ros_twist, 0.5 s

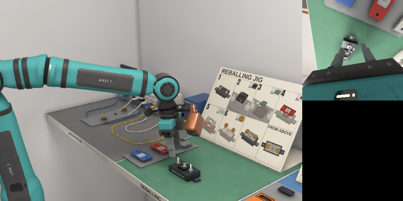R 357 -370 68, 2 -14 -99, 99 16 0, 52. Camera -670 -911 632, 81 50 -31, 51 -86 -4

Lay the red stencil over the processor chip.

twist: {linear: {x: 0.082, y: 0.144, z: -0.003}, angular: {x: -0.31, y: -0.18, z: 1.10}}
gripper: {position: 0.091}
